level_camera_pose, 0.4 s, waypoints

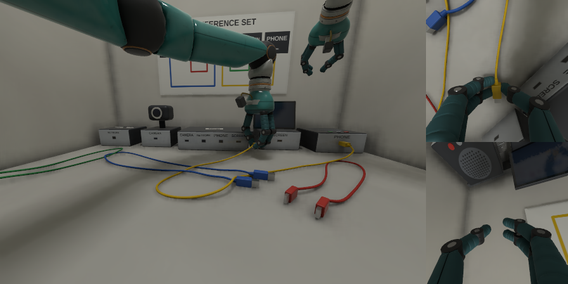R 357 -145 530, 33 62 71, -91 -1 42, 20, tips 0 -19 146, 12 18 147, -12 18 147. L 128 92 416, -1 100 -1, -53 0 85, 8, tips 0 13 145, 12 -11 146, -12 -13 146. Base. Head 16 12. Camera 985, 0 21 98, 100 0 0
R589464382533562571409499542020t500500500i500500500m500500500 L532523354499600499447500585008t500500500i500500500m500500500 B500500500 E500500

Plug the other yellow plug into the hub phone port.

Rt500499500m500501500 L522517352502600502425500566000t500483491i500514494m500514494
